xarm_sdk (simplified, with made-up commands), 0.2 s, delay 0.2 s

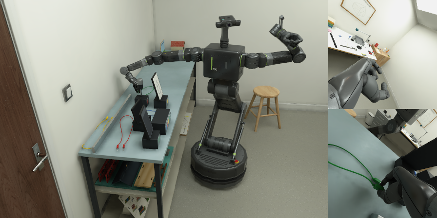R 271 -652 61, 0 0 -100, -30 95 0, 0, tips 15 35 123, 17 55 125, 6 45 63, -10 41 57, -22 41 52. L 215 490 578, 98 11 -17, 12 -99 4, 16, tips 17 -25 106, 17 -69 107, 6 -44 74, -10 -40 66, -21 -39 60. Base. Camera 2084 655 1078, -76 -45 -47, -48 87 -5
right.set_servo_cartesian([270.7, -651.7, 60.8, -179.7, -0.1, -162.7])
right.set_gripper_position(0)
right.move_thumb(15.0, 35.3, 123.3)
right.move_index(17.0, 54.7, 124.7)
right.move_middle(6.2, 45.0, 62.9)
right.move_ring(-10.1, 41.4, 56.6)
right.move_little(-21.5, 40.9, 51.5)
left.set_servo_cartesian([214.8, 489.8, 578.2, 168.1, -79.8, 18.4])
left.set_gripper_position(143)
left.move_thumb(17.1, -24.8, 106.0)
left.move_index(17.4, -68.6, 107.1)
left.move_middle(6.1, -43.5, 74.2)
left.move_ring(-9.9, -40.2, 66.3)
left.move_little(-21.5, -39.2, 59.6)
base.move(0.0, 0.0, 0.0)

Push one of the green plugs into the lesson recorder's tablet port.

right.set_servo_cartesian([269.9, -651.8, 63.4, -179.9, -0.2, -162.7])
right.set_gripper_position(5)
right.move_thumb(19.1, 62.6, 110.8)
right.move_index(21.8, 28.7, 110.7)
right.move_middle(6.2, 45.0, 62.7)
right.move_ring(-10.0, 43.2, 55.8)
right.move_little(-21.4, 41.7, 50.7)
left.set_servo_cartesian([215.0, 489.7, 578.1, 167.7, -79.7, 18.8])
left.set_gripper_position(148)
left.move_thumb(16.9, -24.8, 106.0)
left.move_index(17.1, -69.2, 107.7)
left.move_middle(6.0, -43.3, 74.5)
left.move_ring(-10.0, -41.0, 66.1)
left.move_little(-21.2, -39.2, 59.9)
base.move(0.1, -0.1, 0.0)
